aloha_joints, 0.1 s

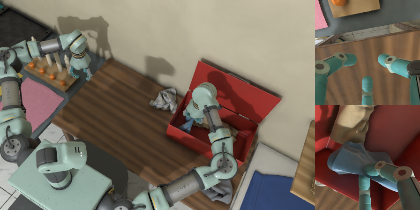R joints 103 40 -92 85 131 -110 -101, 580 -244 139, 12 3 -99, -99 -2 -12, 65, tips 0 -105 133, 9 -1 141, -7 -2 140. L joints 105 52 -100 93 -117 112 23, 517 331 105, 0 -1 -100, 94 33 -1, 40, tips 0 28 147, 24 -14 146, -24 -14 147. Torso joints 244. Base. Camera -84 -304 1232, 49 18 -85, 49 -87 10
[1.839, 0.904, -1.739, 1.616, -2.044, 1.959, 0.395, 0.28, 0.000, 0.028, 0.147, 0.024, -0.014, 0.146, -0.024, -0.014, 0.147, 1.804, 0.702, -1.614, 1.486, 2.295, -1.919, -1.760, 0.46, 0.000, -0.105, 0.133, 0.009, -0.001, 0.141, -0.007, -0.002, 0.140, 0.244, 0.000, 0.000, 0.000]

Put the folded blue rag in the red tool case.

[1.839, 0.905, -1.739, 1.616, -2.044, 1.959, 0.395, 0.28, 0.000, 0.028, 0.147, 0.025, -0.014, 0.147, -0.025, -0.014, 0.147, 1.580, 0.926, -1.470, 1.454, 2.223, -1.761, -2.093, 0.45, 0.000, -0.105, 0.133, -0.006, -0.003, 0.133, 0.007, -0.004, 0.132, 0.244, 0.000, 0.000, 0.000]
